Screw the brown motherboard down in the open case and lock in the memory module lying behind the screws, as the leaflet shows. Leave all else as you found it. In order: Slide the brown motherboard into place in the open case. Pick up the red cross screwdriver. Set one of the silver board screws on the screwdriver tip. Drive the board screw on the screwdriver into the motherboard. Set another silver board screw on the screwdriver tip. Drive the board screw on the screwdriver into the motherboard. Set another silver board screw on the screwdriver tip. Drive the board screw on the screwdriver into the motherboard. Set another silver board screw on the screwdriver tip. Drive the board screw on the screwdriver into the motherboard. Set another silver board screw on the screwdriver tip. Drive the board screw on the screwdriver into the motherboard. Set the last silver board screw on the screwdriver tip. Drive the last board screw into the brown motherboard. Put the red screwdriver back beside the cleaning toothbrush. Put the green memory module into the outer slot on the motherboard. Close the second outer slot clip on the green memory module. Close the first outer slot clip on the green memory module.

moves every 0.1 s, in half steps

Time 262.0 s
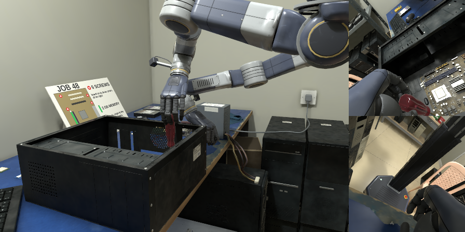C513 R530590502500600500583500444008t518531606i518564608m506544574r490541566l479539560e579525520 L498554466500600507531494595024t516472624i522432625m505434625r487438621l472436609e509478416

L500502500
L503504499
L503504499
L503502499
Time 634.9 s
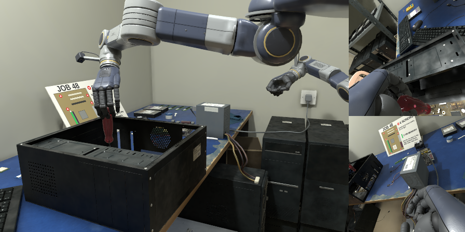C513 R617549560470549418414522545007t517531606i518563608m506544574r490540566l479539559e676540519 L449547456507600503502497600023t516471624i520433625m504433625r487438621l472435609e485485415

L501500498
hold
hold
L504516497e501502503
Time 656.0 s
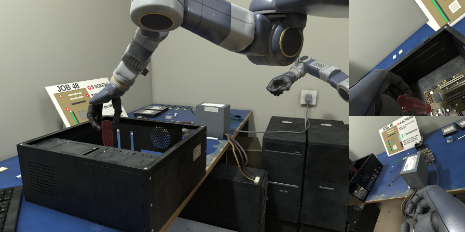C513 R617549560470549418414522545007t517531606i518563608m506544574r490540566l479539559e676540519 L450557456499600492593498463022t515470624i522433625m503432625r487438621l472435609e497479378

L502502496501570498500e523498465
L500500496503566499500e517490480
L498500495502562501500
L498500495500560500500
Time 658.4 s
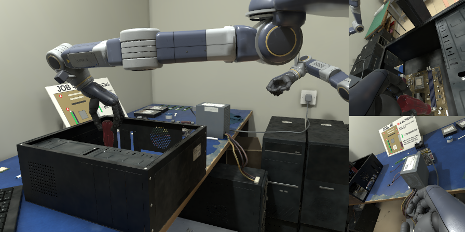C513 R617549560470549418414522545007t517531606i518563608m506544574r490540566l479539559e676539519 L449557455498600508400498497022t515470624i522433625m503432625r487438621l472435609e485500411

L503484499499488502500e501490489
L504476497499448502500e504488450
L505472496500414500500e514496413
L506472497503400499500e522502397
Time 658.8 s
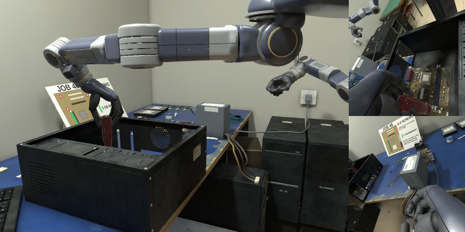C513 R617549560470549418414522545007t517531606i518563608m506544574r490540566l479539559e676540519 L449553455495600505407497462022t515470624i522433625m503432625r487438621l472435609e486498400

L505476498503398499500e532500395
L506486501503398499500e541504400
L505492503502398501500e543496409
L503494504502398501500e545480422
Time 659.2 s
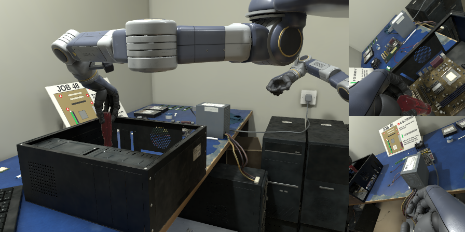C513 R617548560470549418414522545007t517531606i518563608m506544574r490540566l479539559e676540519 L450551455492600500460497408022t515470624i522433625m503432625r487438621l472435609e494498378

L504496502503400499500
L504496502502408501500e536440458
L504498502502414501500e524414483
L504498502502430501500
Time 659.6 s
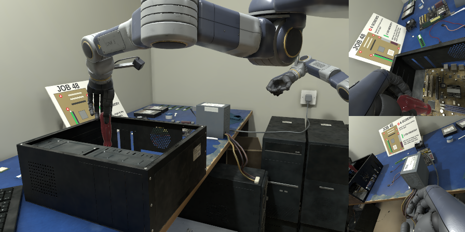C513 R617548560470549418414522545007t517531606i518563608m506544574r490540566l479539559e676540519 L450550455494600495530497405022t515470624i522433625m503432625r487438621l472435609e502485369

L504496502502462501500
L502498501502488501500
hold
hold
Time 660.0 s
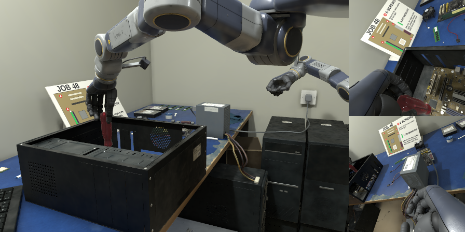C513 R617549560470549418414522545007t517531606i518563608m506544574r490540566l479539559e676540519 L450551456495600495546498411022t515470624i522433625m503432625r487438621l472435609e503479370

hold
hold
L503510499i498523492e495502506
L503524499e492508507
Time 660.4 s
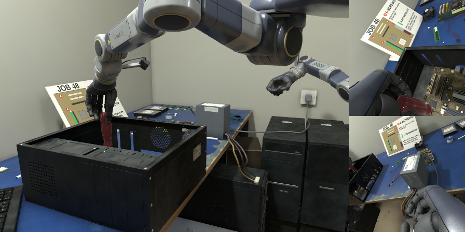C513 R617549560470549418414522545007t517531606i518563608m506544574r490540566l479539559e676540519 L450552455495600495546498411023t515470624i521433625m503432625r487438621l472435609e503479370

L501524498e492510507
L501514498e495506504
L501506498e495506504
L503504499e496504503
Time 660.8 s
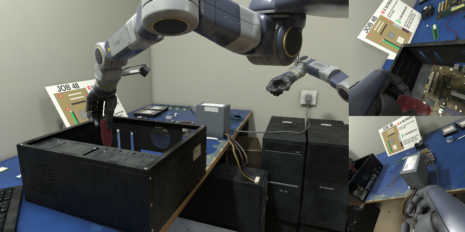C513 R617549560470549418414522545007t517531606i518563608m506544574r490540566l479539559e676540519 L450556455495600495546498411023t515470624i520433625m503432625r487438621l472435609e502481370

L503504499e499498502
L503504499e499498502
L503502499e496504503
Le496504503
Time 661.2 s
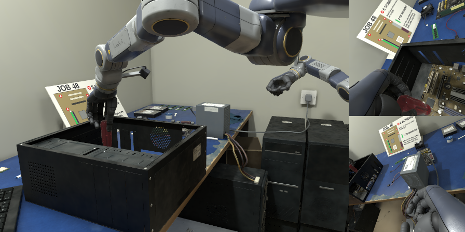C513 R617548560470549418414522545007t517531606i518563608m506544574r490540566l479539559e676539519 L450557456495600495546498411023t515470624i520433625m503432625r487438621l472435609e502482371

L502500496
hold
hold
hold
L503492499t503463483i500523491m502517493
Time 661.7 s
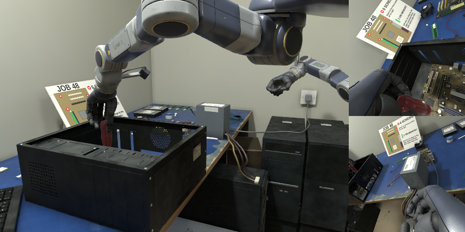C513 R617549560470549418414522545007t517531606i518563608m506544574r490540566l479539559e676540519 L450557455495600495546498411023t515470624i520433625m503432625r487438621l472435609e502482370

L503488499
L504492500
L508496502
hold
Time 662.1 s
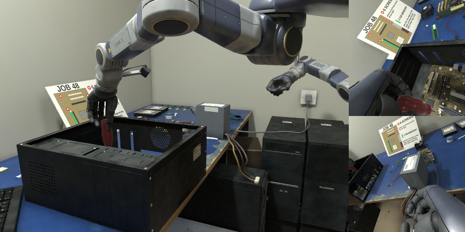C513 R617549560470549418414522545007t517531606i518563608m506544574r490540566l479539559e676540519 L451556456495600495546498411023t514471624i522434625m504432625r487438621l472435609e502481370

hold
hold
L497498496
L493498496
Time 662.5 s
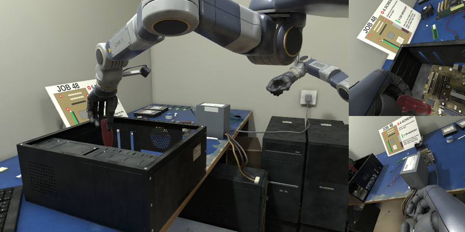C513 R617549560470549418414522545007t517531606i518563608m506544574r490540566l479539559e676540519 L450556456495600495546498411023t514471624i522434625m504432625r487438621l472435609e502481370

hold
hold
hold
L504498497
L504500497t505463482
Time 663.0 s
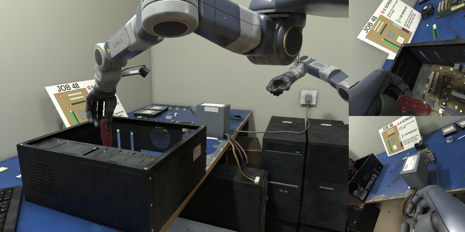C513 R617549560470549418414522545007t517531606i518563608m506544574r490540566l479539559e676540519 L450556455495600495546498411023t514471624i522434625m504432625r487438621l472435609e502482370

L504502497
L504502497
L501502498
L501502498
